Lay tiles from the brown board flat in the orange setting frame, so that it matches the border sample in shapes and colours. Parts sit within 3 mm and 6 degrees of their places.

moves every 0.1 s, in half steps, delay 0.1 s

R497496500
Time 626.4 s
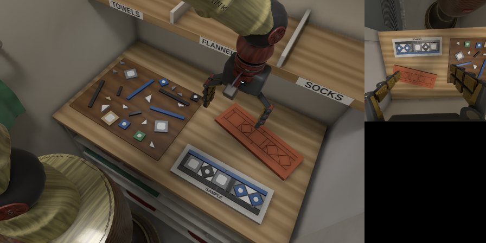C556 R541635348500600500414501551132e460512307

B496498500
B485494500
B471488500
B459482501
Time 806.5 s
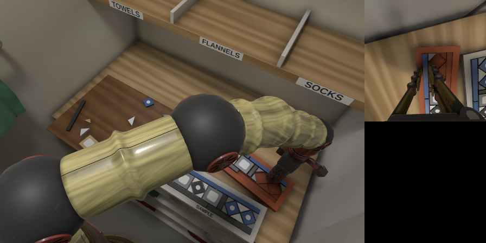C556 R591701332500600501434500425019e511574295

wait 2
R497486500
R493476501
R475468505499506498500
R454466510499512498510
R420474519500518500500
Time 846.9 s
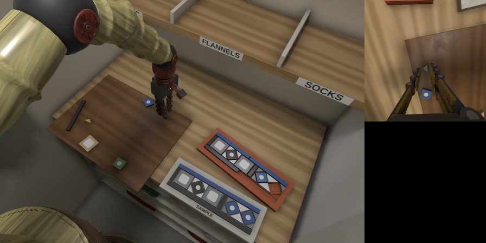C556 R493698397500600500435500424024e458554330

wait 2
R500496497500500500500
hold
R500498497
R503506497
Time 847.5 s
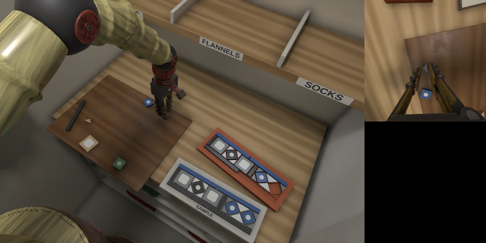C556 R493698397500600500435500424024e458554330

R505514496
R503516495
R502512496
R500504497
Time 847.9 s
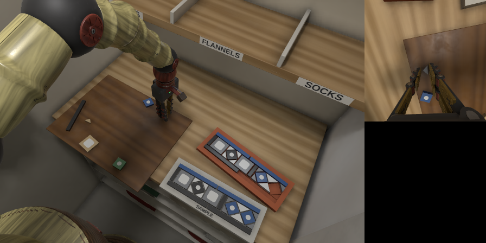C556 R493702396500600500435500424024e459556331

hold
R499496498500498500488
hold
hold
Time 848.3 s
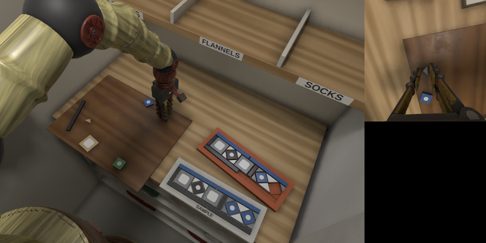C556 R493702396500600500436500423024e459556331

hold
hold
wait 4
R502496496
R503498495
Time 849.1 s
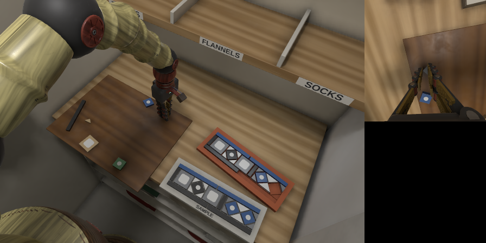C556 R493702396500600500436500423015e459556331

R503498495
hold
hold
R500486497
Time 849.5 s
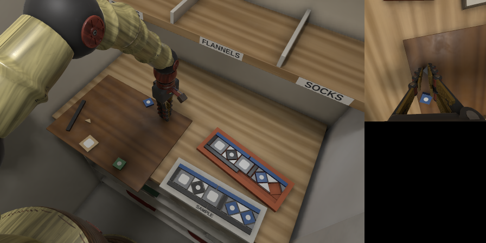C556 R494702396500600500436500423015e460556331

R503474495500502500500
R517462486500512500500
R533462468500524500500
R561472445500542500500
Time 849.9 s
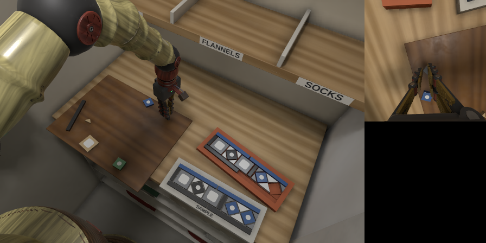C556 R497696393500600500430500429015e460552327

R583484427500558500500
R595494417500568500500
R599496416500572500500
R600498413500572500500
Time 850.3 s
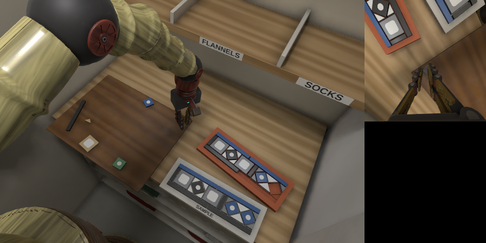C556 R516694377500600501405500469015e471550318

R600496413500572500500
R598496412499570498500
R600496413497570500500
R600498413497572500500
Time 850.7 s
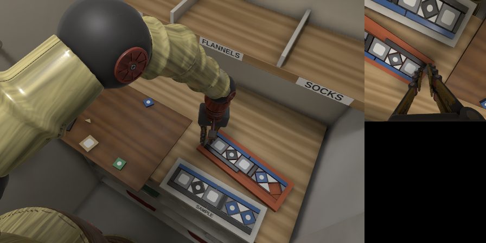C556 R538694358499600501402499521015e482550308

R598498415499572498500
R597496413499570498500
R598496415499570498500
R598496415499572498500
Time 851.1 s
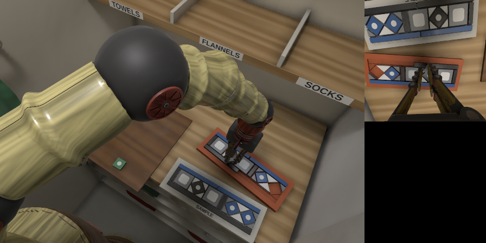C556 R559694340499600501426499568015e493554298

R597498416499572498500
R595498417499570498500
R590500421499566498500
R576502432499556498500
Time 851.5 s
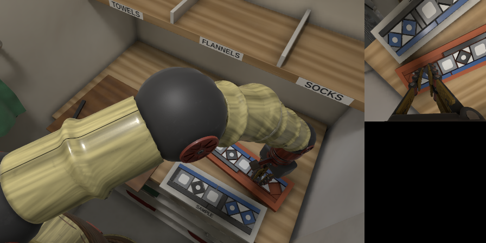C556 R580695322499600501470499595015e504560289

R561502448499544498500
R537504467499528498500
R519502482497516497500
R504502492
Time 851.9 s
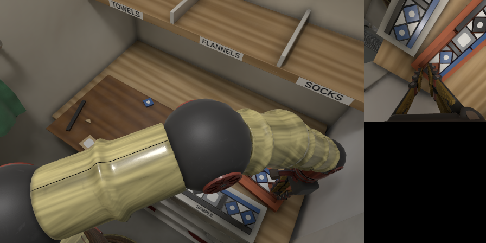C556 R590697314499600500493500600015e509565285

R499500498
hold
hold
hold
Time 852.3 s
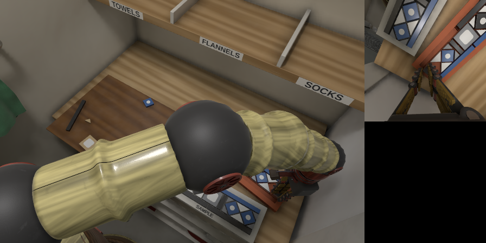C556 R590697314500600500494500600015e509565285

hold
hold
R494494502
hold
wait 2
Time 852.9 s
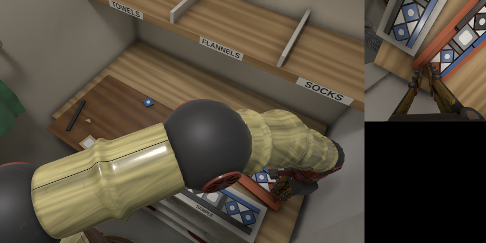C556 R590697314500600500494500600015e509565285

R497504500
R496510501
R496512501
R496506501
hold
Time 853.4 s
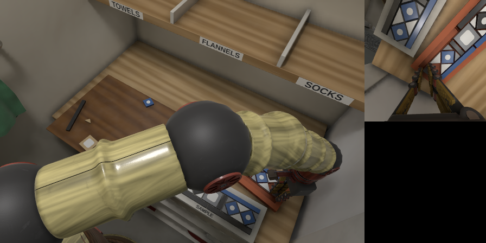C556 R589700314500600500494500600015e510566285

R496496498
hold
hold
R499498498
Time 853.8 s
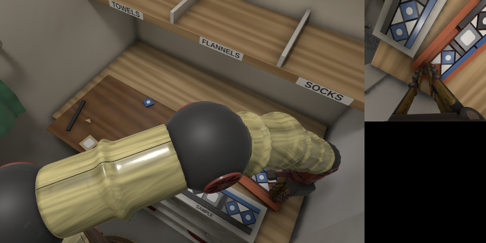C556 R589700314500600500494500600015e510566285

R500498497
hold
hold
hold
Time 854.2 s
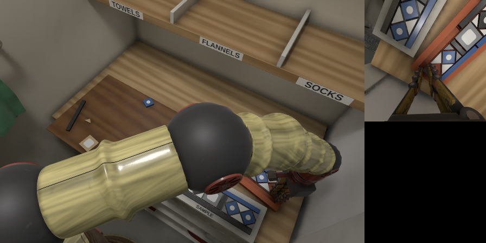C556 R590700314500600500494500600015e510567285

R497494500500500500505
hold
hold
hold
hold
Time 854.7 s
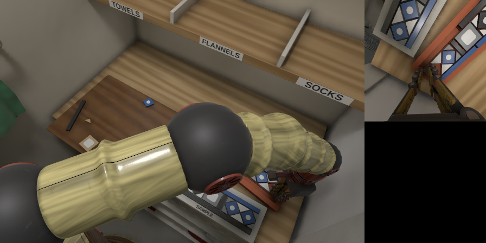C556 R590700314500600500494500600020e510567285

hold
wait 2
R497488500
R494480502
R482472512
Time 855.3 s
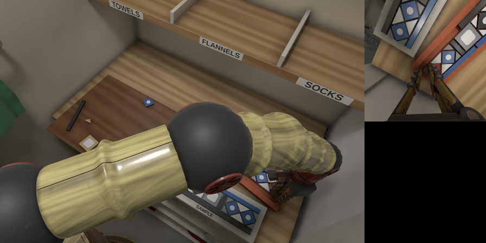C556 R589698314500600500494500600020e509565285

R463472528500498500529
R438478551500494500500
R416486568500490500500
R402494580500488500500
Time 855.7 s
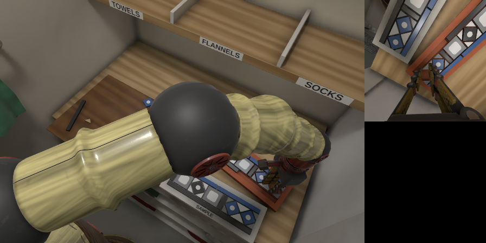C556 R578695324500600500490500599020e502558290

R399496582500488500500
R399496582501490502500
R399496582501490502500
R399496582501488502500
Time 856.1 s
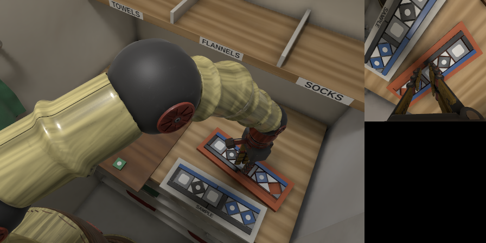C556 R557694342501600500482500598028e492553300

R399498582501488502500
R401496584501490502500
R399496582501490502500
R399496582501488502500
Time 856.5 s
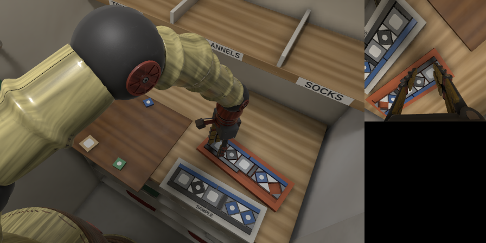C556 R536694360501600500474500596049e481550309

R399496582501488502500
R401496584501488502500
R401496584501490502500
R401498584501490502500
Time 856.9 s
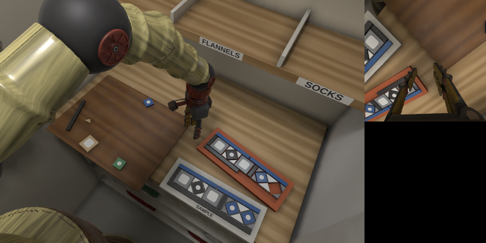C556 R514694378501600500466500594049e469550319

R401498581501488502500
R401496581501488502500
R402496583501490502500
R405500580501490502500
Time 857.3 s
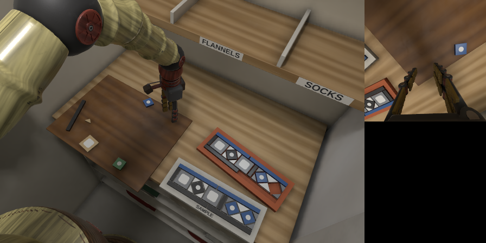C556 R493694396501600499458501591049e458552329

R410502576501490502500
R422504566501490502500
R438506551501492502500
R463508530
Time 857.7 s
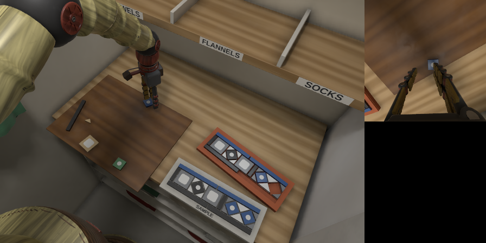C556 R476696411501600499452501588049e449557337

R481506515503498500500
R494504505
R499502498
hold
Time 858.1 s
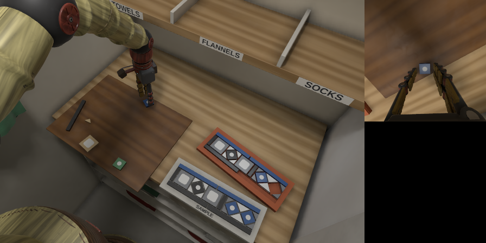C556 R473698414501600500451500587049e448558338

hold
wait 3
R503496495
hold
hold
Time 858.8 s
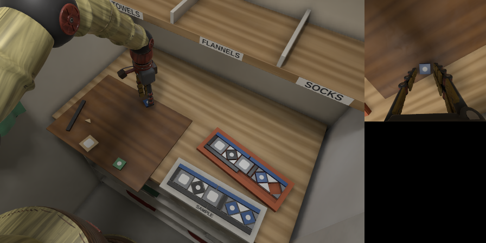C556 R474698413501600500451500587049e448558338

hold
R503506497
R504514499
R503516497
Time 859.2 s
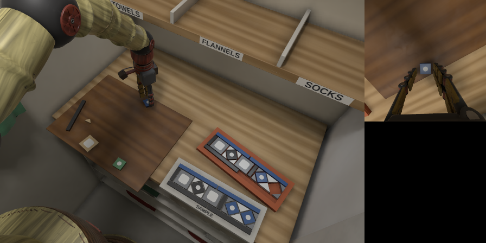C556 R474700413500600500451500587049e448559339

R502510499
hold
hold
R500496497500502500484
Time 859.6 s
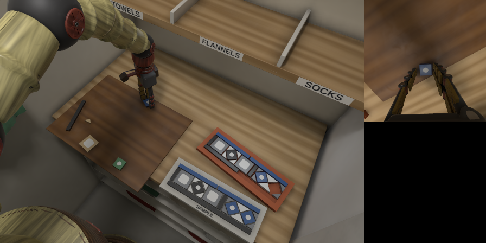C556 R474702413501600500451500587049e449561339

hold
hold
hold
hold
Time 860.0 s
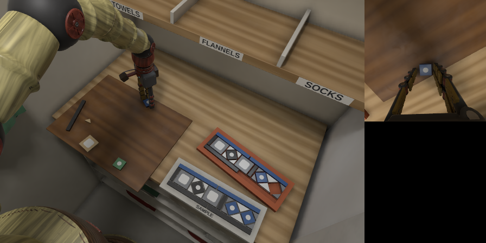C556 R474702413501600500452500588043e449561339

hold
hold
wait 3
R500486497
R502474496
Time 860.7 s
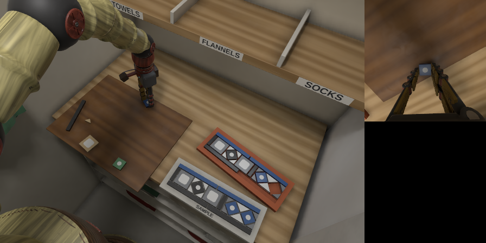C556 R474702413501600500452500588035e449560339

R516462485
R534462469501504502500
R560472451501508502500
R582484433500508500500
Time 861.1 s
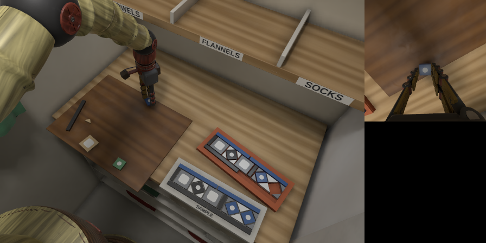C556 R479695409500600501453500589035e452554334

R594494423500510500500
R598496420500510500500
R598498420499510498500
R598496420499512498500
